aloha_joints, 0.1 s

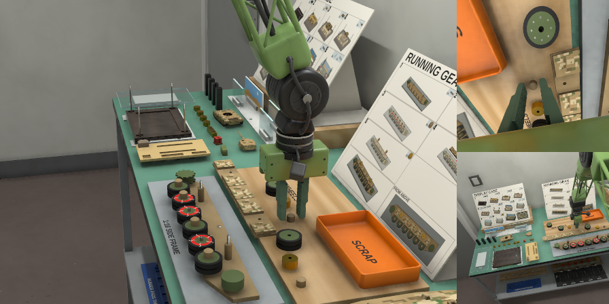R joints 3 67 88 0 24 -92, 946 -53 18, 0 0 -100, -100 3 0, 25. Torso joints 858. Base. Camera 559 -1020 580, 25 89 -39, 96 -27 0
[0.059, 1.178, 1.539, -0.006, 0.424, -1.599, 0.24, 0.858, 0.000, 0.000, 0.000]

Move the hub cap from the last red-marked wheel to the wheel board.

[0.057, 1.144, 1.562, -0.006, 0.435, -1.597, 0.24, 0.858, 0.000, 0.000, 0.000]
